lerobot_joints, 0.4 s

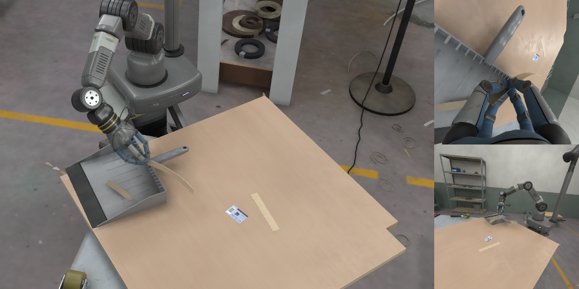R joints 48 37 85 48 65 -64, 436 -229 113, 53 42 -74, 85 -25 47, 0, tips 0 -6 123, 7 0 123, 0 6 123, -7 0 122. Torso joints 114. Camera 1468 -730 1300, -58 42 -70, 55 84 5
{"j1.pos": 47.9, "j2.pos": 36.7, "j3.pos": 84.9, "j4.pos": 47.9, "j5.pos": 65.1, "j6.pos": -64.0, "grip.pos": 0, "thumb_x.pos": 0.0, "thumb_y.pos": -6.4, "thumb_z.pos": 122.7, "index_x.pos": 6.8, "index_y.pos": 0.0, "index_z.pos": 122.8, "middle_x.pos": 0.0, "middle_y.pos": 6.5, "middle_z.pos": 123.1, "ring_x.pos": -7.2, "ring_y.pos": 0.0, "ring_z.pos": 122.2, "t1.pos": 114.3}

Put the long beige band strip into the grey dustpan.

{"j1.pos": 60.8, "j2.pos": 45.4, "j3.pos": 73.7, "j4.pos": 45.5, "j5.pos": 80.3, "j6.pos": -76.1, "grip.pos": 0, "thumb_x.pos": 0.0, "thumb_y.pos": 4.7, "thumb_z.pos": 115.7, "index_x.pos": -9.6, "index_y.pos": 0.0, "index_z.pos": 112.4, "middle_x.pos": 0.0, "middle_y.pos": -10.9, "middle_z.pos": 112.0, "ring_x.pos": 5.8, "ring_y.pos": 0.0, "ring_z.pos": 114.2, "t1.pos": 114.3}
